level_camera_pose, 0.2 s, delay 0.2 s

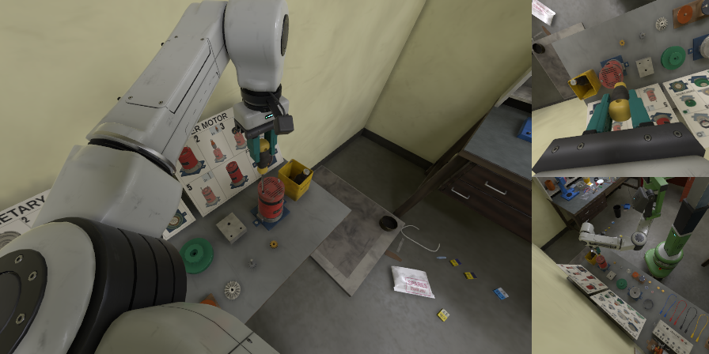R -8 310 316, 0 100 0, -83 0 -56, 31. Base. Head -6 52. Camera 650, 0 79 62, 100 0 0
R498577329500600500417500444031 B500500500 E500500

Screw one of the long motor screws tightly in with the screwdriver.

R498578329500600500406500535021
